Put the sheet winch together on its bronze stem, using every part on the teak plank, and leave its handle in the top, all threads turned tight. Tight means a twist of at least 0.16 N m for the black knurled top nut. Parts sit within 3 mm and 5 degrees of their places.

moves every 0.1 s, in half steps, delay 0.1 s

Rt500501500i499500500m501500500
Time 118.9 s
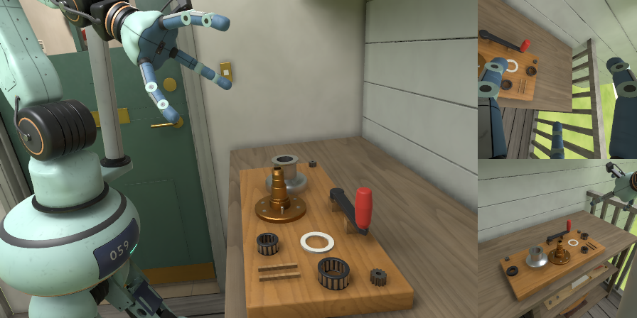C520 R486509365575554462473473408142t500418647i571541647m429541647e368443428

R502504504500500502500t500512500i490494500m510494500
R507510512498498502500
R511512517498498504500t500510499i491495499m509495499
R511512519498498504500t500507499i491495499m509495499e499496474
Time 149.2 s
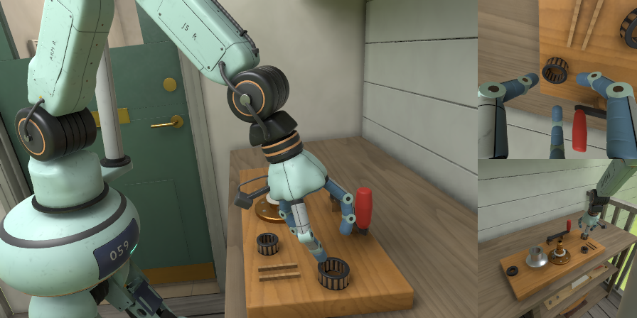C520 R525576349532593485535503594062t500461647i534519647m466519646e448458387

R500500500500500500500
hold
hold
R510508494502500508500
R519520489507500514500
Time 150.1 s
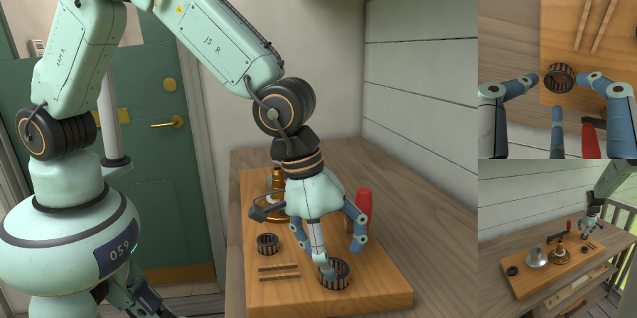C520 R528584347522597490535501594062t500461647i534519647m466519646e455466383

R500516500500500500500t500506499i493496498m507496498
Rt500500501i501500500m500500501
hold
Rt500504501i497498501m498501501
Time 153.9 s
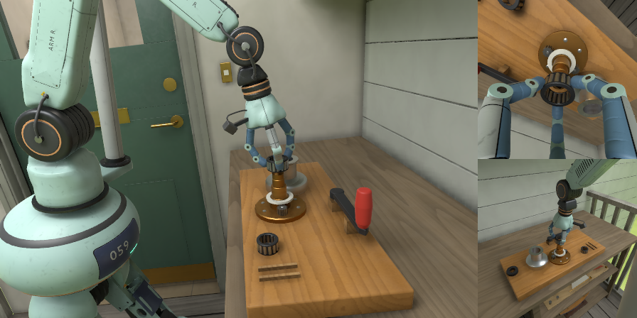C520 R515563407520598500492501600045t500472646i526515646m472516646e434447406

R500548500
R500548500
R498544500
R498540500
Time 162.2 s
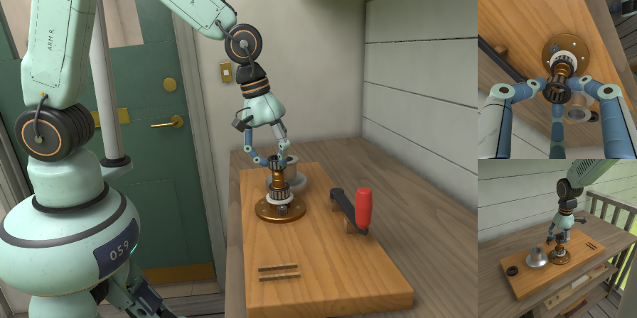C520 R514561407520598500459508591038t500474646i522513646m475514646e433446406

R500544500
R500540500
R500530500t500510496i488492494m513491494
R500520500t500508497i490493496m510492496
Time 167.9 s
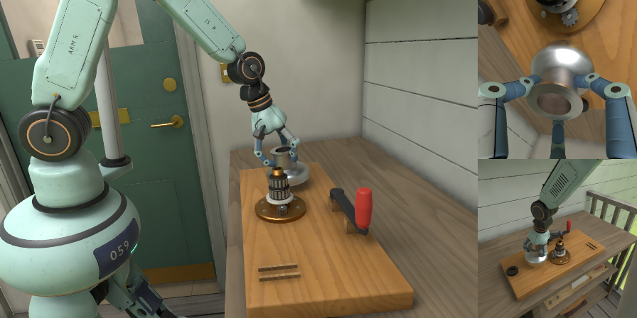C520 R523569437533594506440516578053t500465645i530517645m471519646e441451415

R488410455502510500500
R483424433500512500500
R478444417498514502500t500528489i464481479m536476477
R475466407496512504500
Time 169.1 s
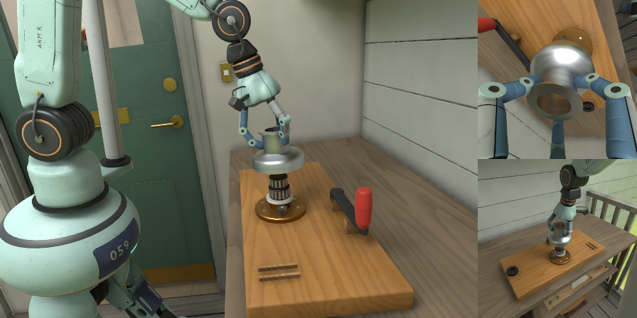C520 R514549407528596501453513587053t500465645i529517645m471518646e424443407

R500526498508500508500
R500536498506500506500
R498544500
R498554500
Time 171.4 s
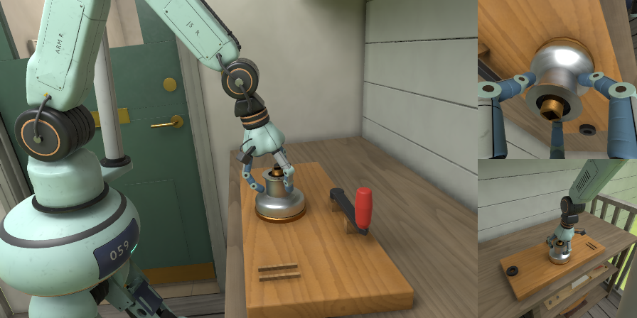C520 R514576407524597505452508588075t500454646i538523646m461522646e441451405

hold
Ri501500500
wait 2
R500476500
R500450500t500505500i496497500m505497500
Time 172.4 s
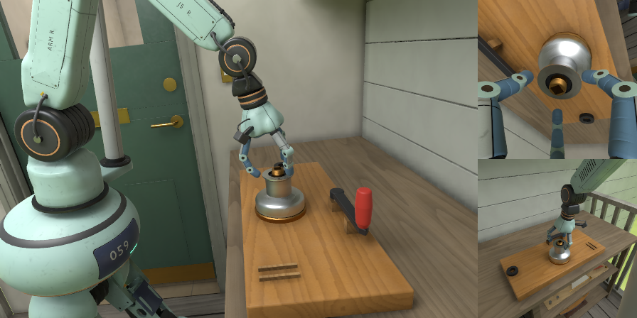C520 R514564407524597505452508588077t500454646i541523646m460523646e433447406

R511510592504500498500t500503500i496498500m504498500
R511522604506498496500t500513497i483490496m516491496
R511526610506498494500t500505499i494497499m506497499
R511528608506500494500t500498501i502501501m498502501
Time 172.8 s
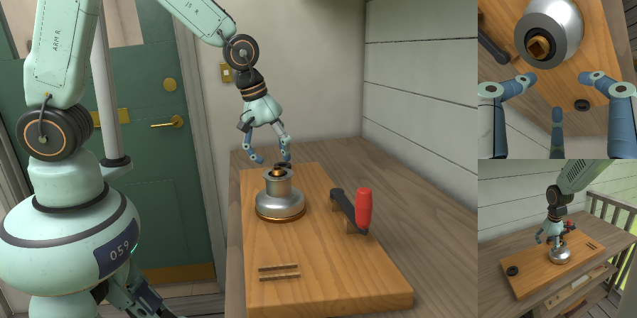C520 R516564426526596507452506587061t500461646i533519646m467519646e435447410

R509530608506500494500
R511532608506498496500i505503501
R511534604508498496500
R511538598506498496500m499500500
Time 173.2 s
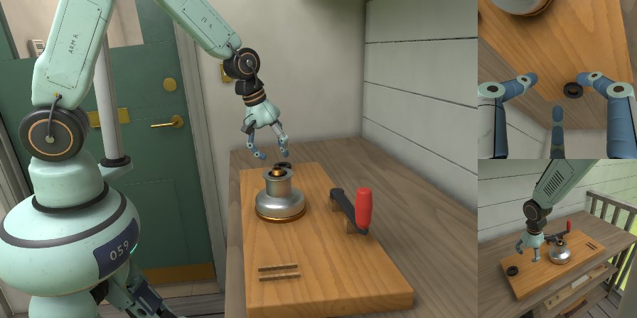C520 R519570449530595510452505587064t500460647i535520647m466520647e442451419

R508536578504500496500
R505534556504500496500
R501520528
R500508508
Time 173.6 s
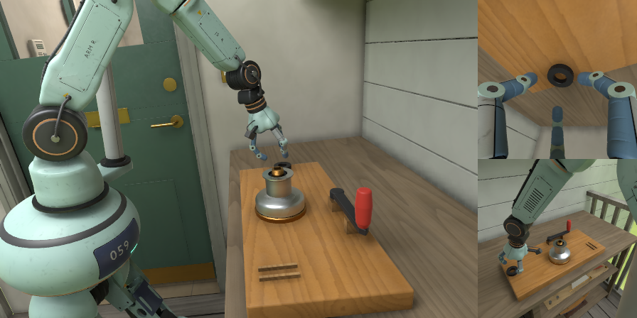C520 R521578467532594513452504587066t500460647i535520647m465520647e449457428

hold
hold
R508506504496500508500
R516512507491500518500
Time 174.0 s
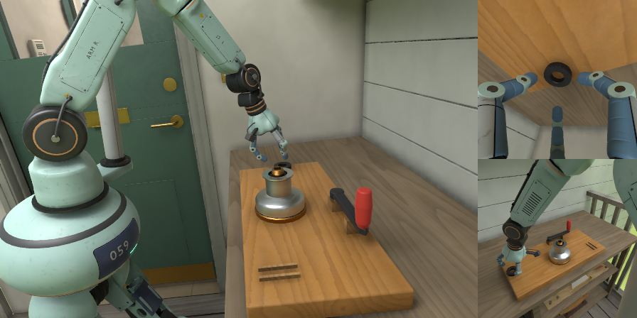C520 R521579468532594514452504587066t500460647i535520647m465520647e450458428

R520518509487500529500
R520522509488500533500
R516526507486500533500
R510528504487500529500t500501500
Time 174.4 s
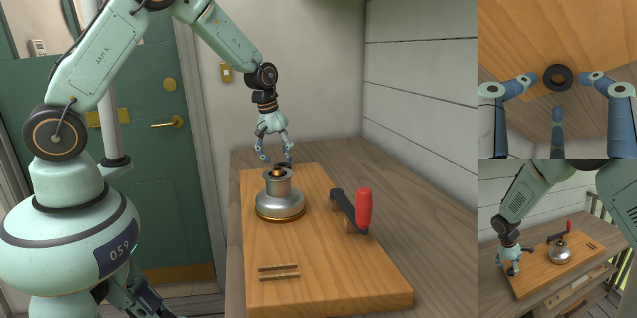C520 R524583469514599506451501587066t500459647i535520647m465520647e458466433

R504532502493500516500t500505499i495497499m505497499
R500532500t500502500i497499500m502499500
R498518500t500505499i493496499m507496499
Rt500499500i500500501m500500501
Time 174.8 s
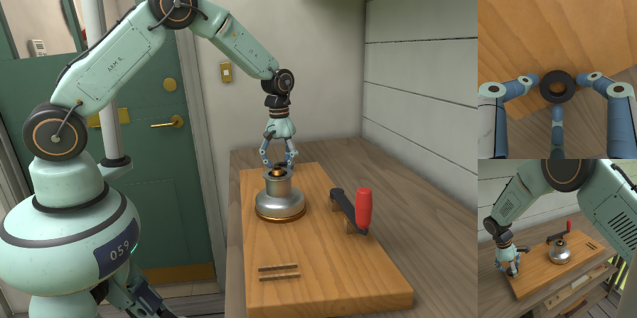C520 R525589470500600500451500587060t500463646i533519646m467519646e465474436

R500500500t500499500
Rt500504500i497498500m503498500
Rt500504501m505497500
Rt500504501i495497500
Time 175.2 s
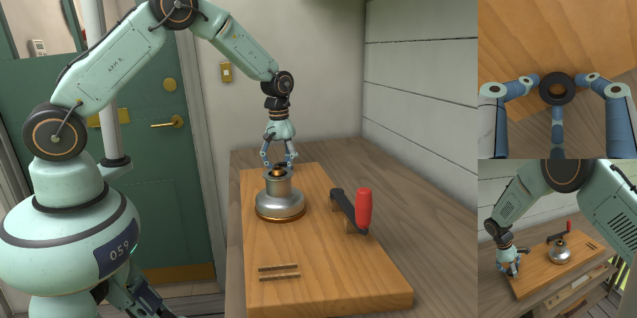C520 R525590470501600500451500587054t500465646i530517647m470517647e465474437

Ri500500501m501500500
Rt500505498i494497498m506496498
R500502500t500510496i487493495m513493495
Rt500513495i482490493m518490493
Rm517490493
hold
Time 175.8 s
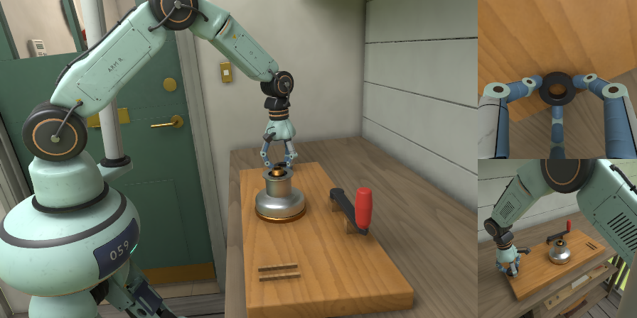C520 R525590470501600500451500587048t500468646i528516646m473516646e465475437

hold
R498482492502498494500m516491494
R495464480505494488500
R492454460509492478500
R489456440509488472500
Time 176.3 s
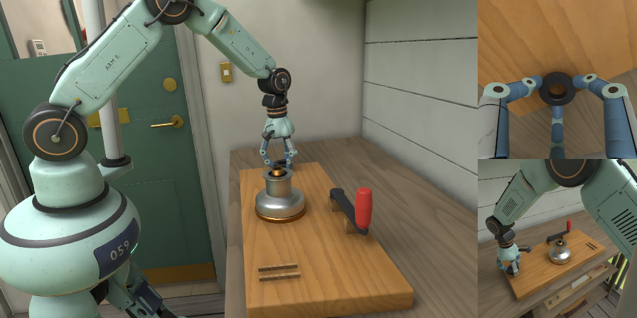C520 R525586468505600502449501586048t500468646i528516646m473516646e462470434

R484454425507484470500
R482452415503480470500
R484450409495478476500
R483450407489476485500
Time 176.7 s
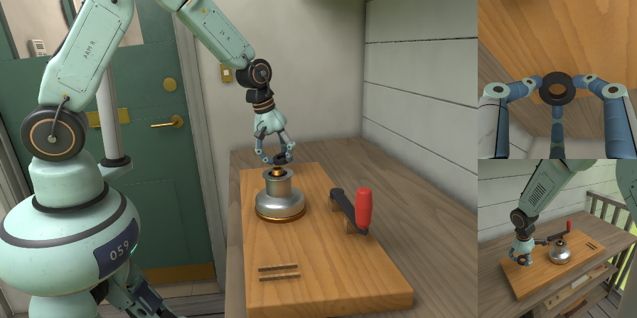C520 R523576453527596509440509580048t500468646i528516646m473516646e449456422

R483452403486476495500
R485454403484476503500
R487456403483476515500
R489460404485478525500
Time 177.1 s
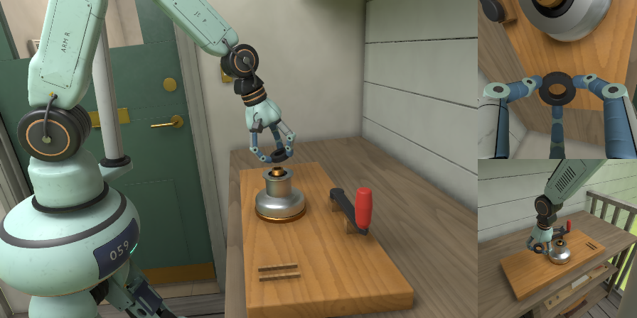C520 R519566432532595506428520567048t500468646i528516646m473516646e437448413

R490468410487482531500
R490480420492484534500
R493498440495488530500
R498514462497494522500
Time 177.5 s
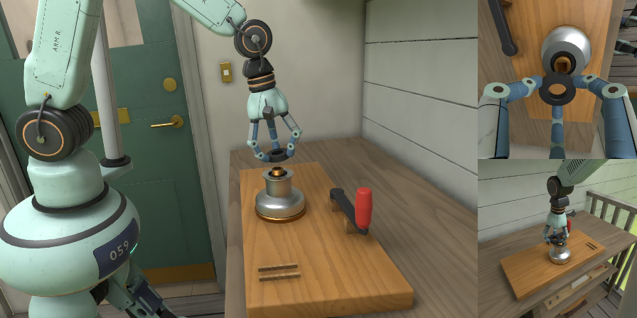C520 R516559412511599501416509553048t500468646i528516646m473516646e437448408

R499512482499498514500
R500504496
hold
hold
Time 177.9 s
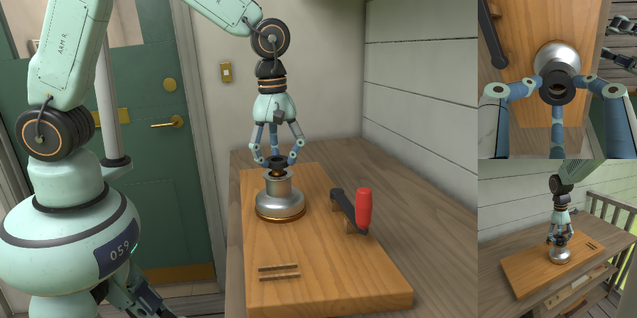C520 R515561407500600500414500551048t500468646i528516646m473516646e442451406

R500508500
R500512500i484490493
R498514500
R498514500
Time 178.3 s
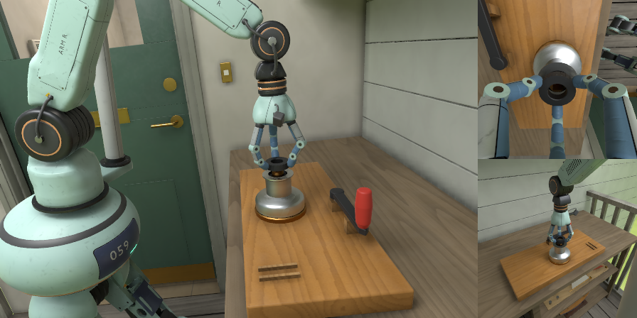C520 R515562407500600500414500551048t500468646i528516646m473516646e443451406

R500512500
R500510500
R500506500
hold
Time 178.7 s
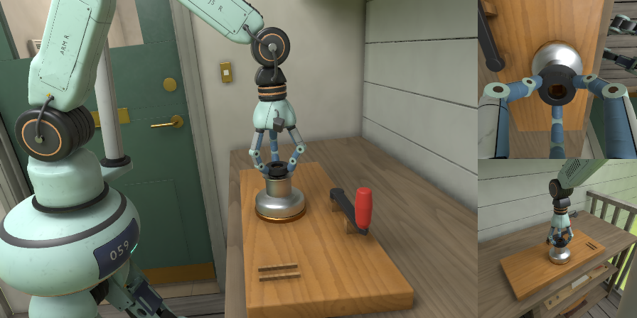C520 R515565407500600500414500551048t500468646i527516646m472516646e444452406

hold
R500502500500512500500
R500502500500530500500
R500502500500564500500
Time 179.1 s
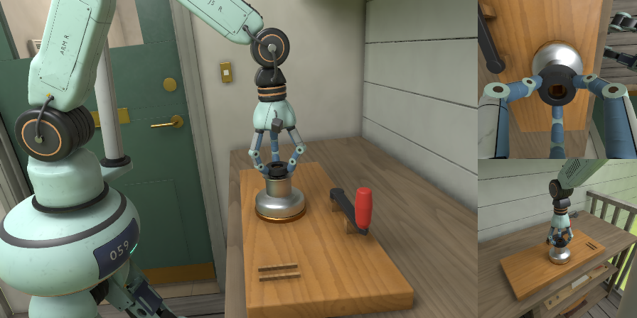C520 R515565407501600500417500556048t500468646i528516646m473516646e444452407

R500502500500592500500
R500502500500606500500
R500502500500608500500
R500502500500610502500
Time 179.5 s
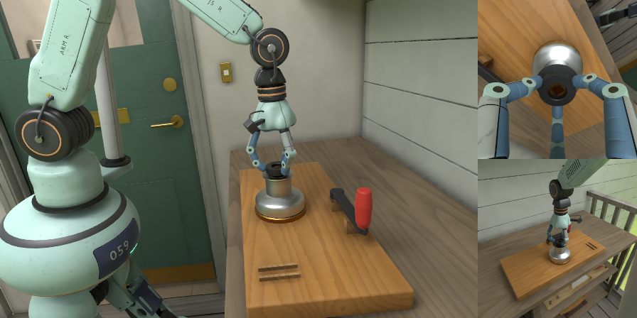C520 R515565407501600500470500595048t500468646i528516646m473516646e444452407

R500502500500608502500
R500502500500608500500
R500502500500608500500
R500502500500610500500
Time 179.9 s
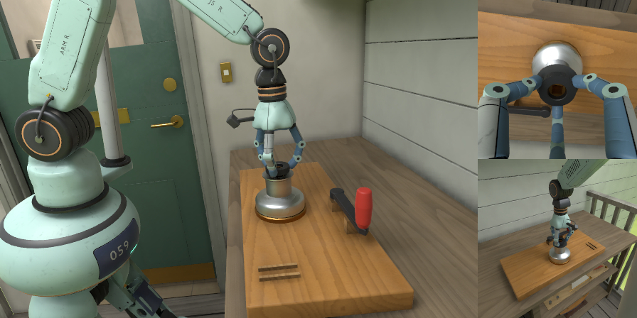C520 R515565407501600500548499588048t500468646i528516646m473516646e444452407

R500502500500608502500
R500502500500608502500
R500502500500606500500
R500502500500608500500
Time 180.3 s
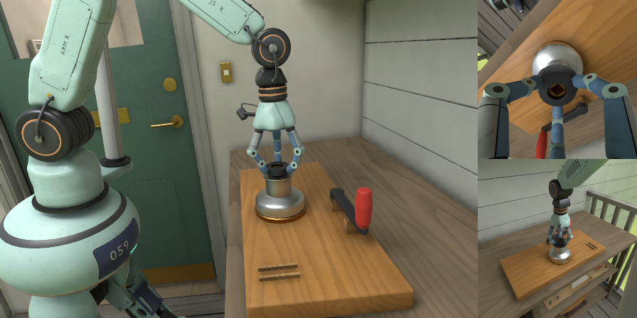C520 R515565407500600500597500526048t500468646i528516646m473516646e444452406

R500502500500608500500
R500502500500608500500
R500502500500606500500
R500502500500608500500
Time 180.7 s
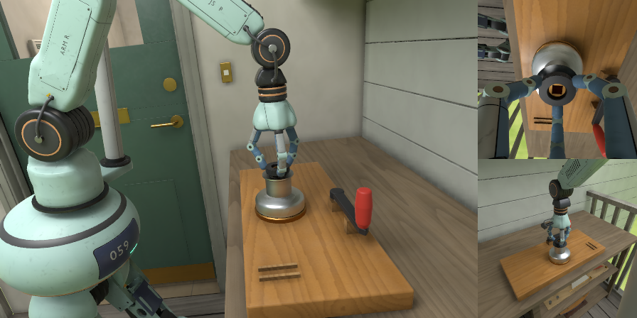C520 R515565407500600501586500449048t500468646i528516646m473516646e444452406

R500502500500608500500
R500502500500608500500
R500502500500606500500
R500502500500608500500
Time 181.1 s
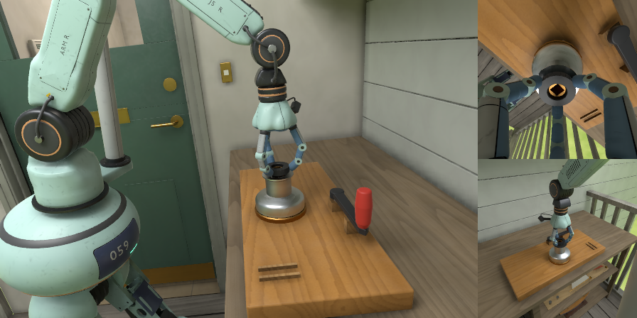C520 R515565407501600501523501403048t500468646i528516646m473516646e444452406

R500500500500608500500
R500500500498608500500
R500502500498608500500t500509497i488493496m512493496
R500502500500608500500t500503499i496498499m504498499
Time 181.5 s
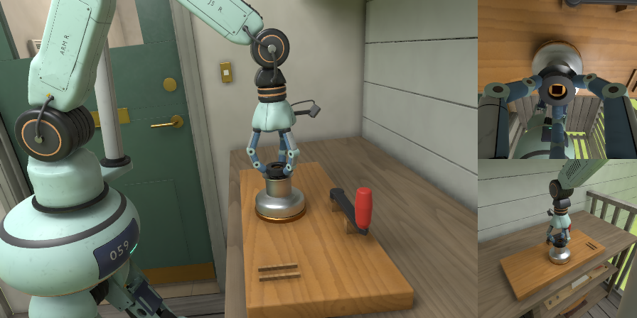C520 R515565407501600500445501416048t500468646i528516646m473516646e444452406

R500500500500600500500t500499500i501501500m499501500
R500500500500564500500t500497500i502502500m497502500
R500502500500524500500i502501500
Ri501501500
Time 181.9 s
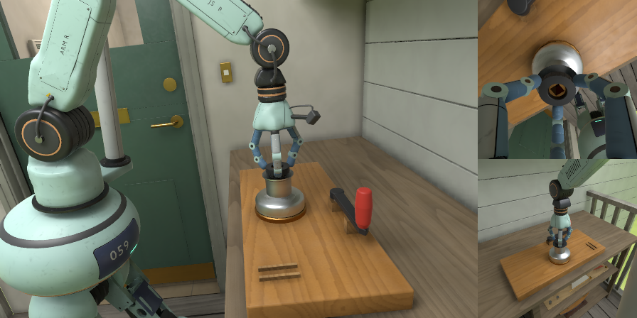C520 R515565407501600500409501459053t500465646i530517646m471518646e444452406

Rm498501500
R500500500500492500500i501501500
R500500500500454500500t500499500
R500500500500412500500
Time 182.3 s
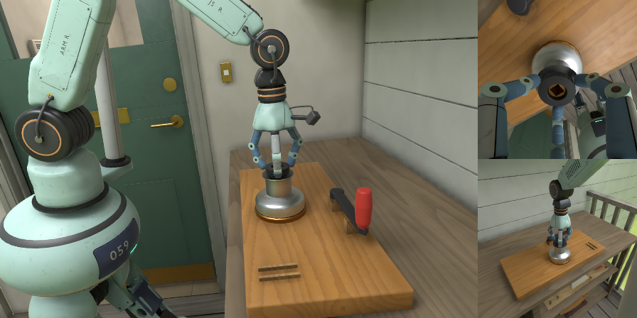C520 R515566407501600500411501454056t500464646i531518646m469519646e444452406

R500500500500394500500
R500500500500390500500
R500500500500390500500
R500500500502390500500
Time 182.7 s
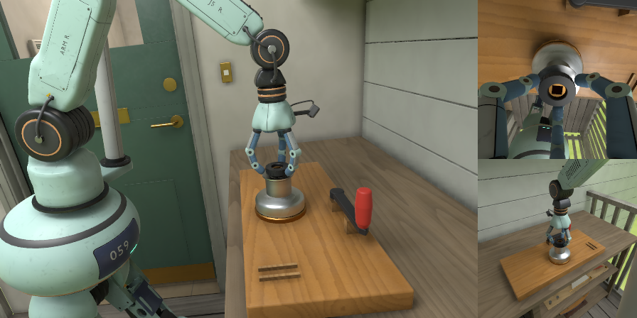C520 R515566407501600500469500405057t500463646i531518646m469519646e444452406

R500500500502390500500
R502500500500390500500
R502500500500390500500
R500500500500390500500
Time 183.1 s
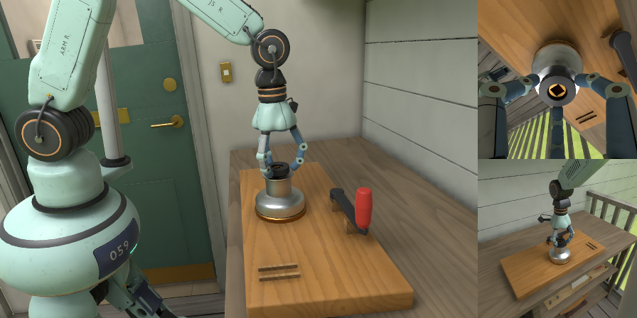C520 R515565407501600500549500413057t500463646i531518646m469519646e444452406

R500500500500390500500
R500500500500390500500
R500500500500390500500
R500500500500390500500
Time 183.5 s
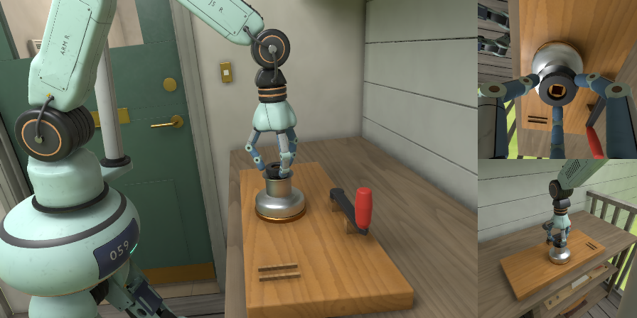C520 R515566407500600500597500478057t500463646i531518646m469519646e444452406

R500500500500392500500
R500500500500390500500
R500500500500390500500
R500500500500390500500
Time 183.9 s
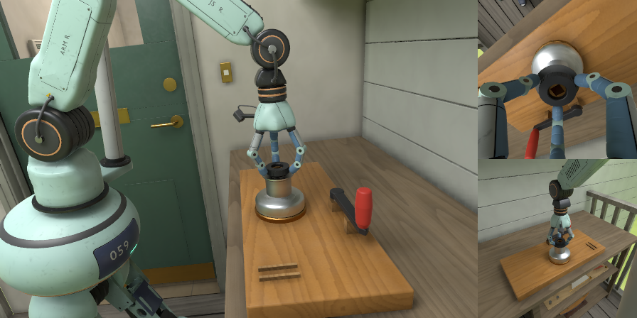C520 R515565407501600500583499556057t500463646i531518646m469519646e444452407

R500500500500390500500
R500500500500388500500
R500500500500390500500
R500500500500390500500
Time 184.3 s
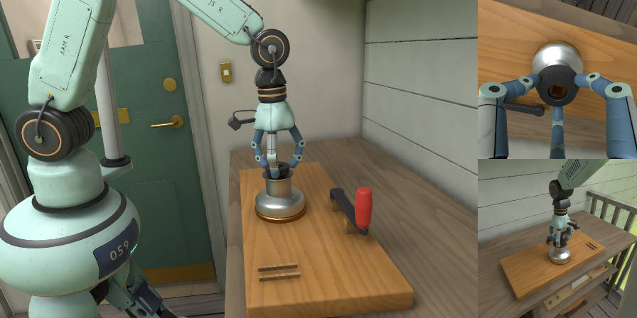C520 R515565407501600500515500599057t500463646i531518646m469519646e444452406

R500500500500390500500
R500500500500392500500t500499500
R500500500500390500500t500503500i495497499m504497499
R500500500500398500500i497498500m503498500
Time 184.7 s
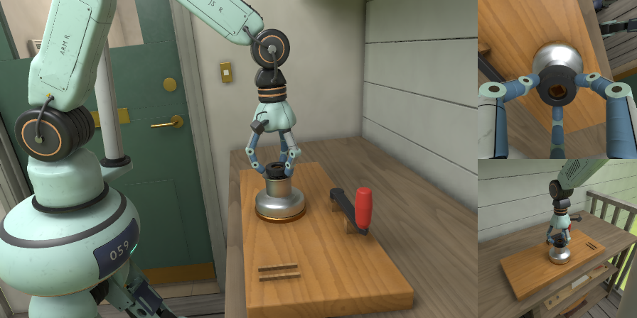C520 R515565407501600500437500578057t500463646i531518646m469519646e444452406

R500500500500442500500t500504501i497498501m503498501
R500502500500492500500t500504501i501501501m499501501
R500502500500550500500t500504500
R500502500500590500500t500503499i495497499m505497499
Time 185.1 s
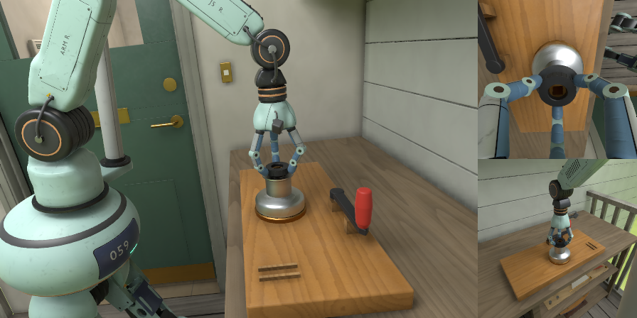C520 R515566407501600500418500557052t500467647i530517647m470517647e444452406

R498500500500606500500t500507497i488493496m511493496
R498500500500610500500t500512496i483490494m517490494
R500500500500608500500t500513495i483490493
R500500500500608500500
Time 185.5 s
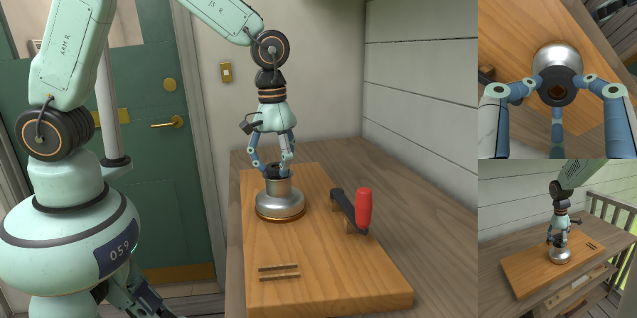C520 R515566407501600500483500598048t500468646i528516646m472516646e444452406

R500498500500608500500
R500498500500610500500
R500498500500610502500
R500498500500608502500
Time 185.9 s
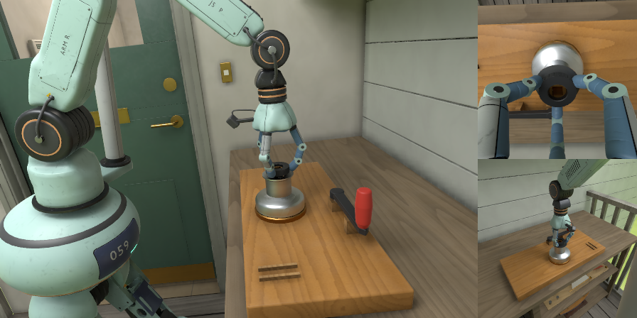C520 R515566407501600500559499581048t500468646i528516646m472516646e444452406

R500498500500610500500
R500498500498608500500
R500498500500610500500
R500498500500608500500
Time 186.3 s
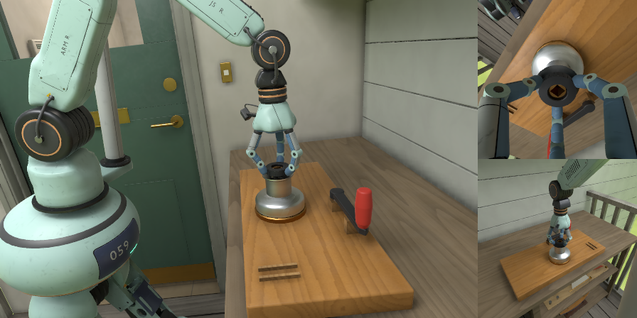C520 R515566407500600500599500513048t500468646i528516646m473516646e445453406

R500498500500610500500
R500498500500610500500
R500498500500608500500t500513496i484490494
R500498500500610500500
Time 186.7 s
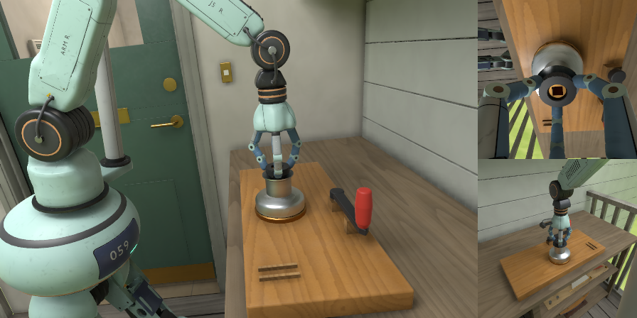C520 R515566407501600501577500436048t500468646i528516646m473515646e444452406

R500498500500608500500
R500498500500610500500
R500498500500610500500
R500498500500608500500
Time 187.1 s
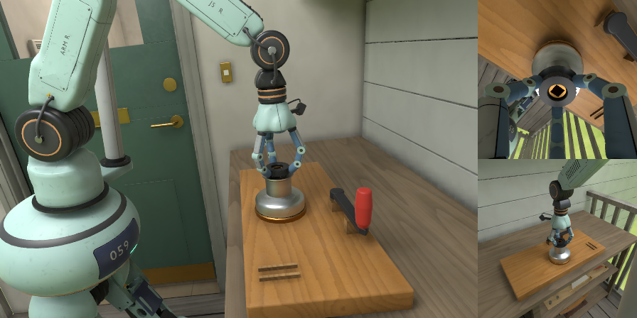C520 R515566407501600501507501400048t500468646i528516646m473515646e444452406

R500498500500610500500
R500498500500608500500t500510497i488492496m511493496
R500498500500608500500t500503499i496497499m504498499
R500498500500602500500t500499500i501501500m499501500
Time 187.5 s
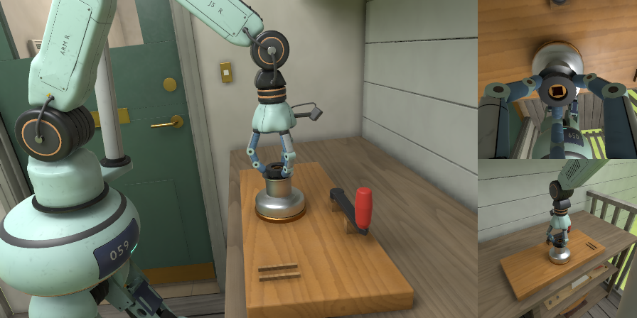C520 R515566407501600501433501426049t500468646i528516646m472515646e444452406

R500498500500566500500t500497500i503502500m497502500
R500498500500524500500t500497500
hold
Ri501501500m498501500
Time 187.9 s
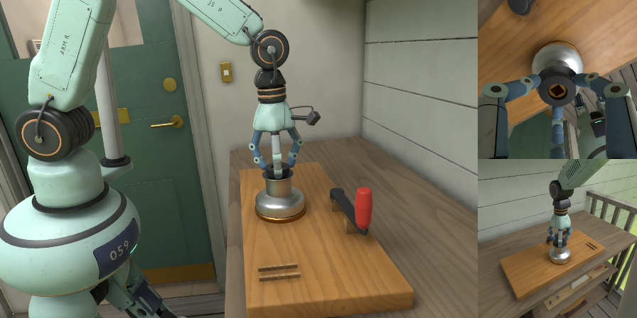C520 R515566407501600501409501458055t500464646i531517647m470517646e444452406

R500500500500492500500
R500500500500454500500
R500500500500414500500
R500500500500394500500t500499500
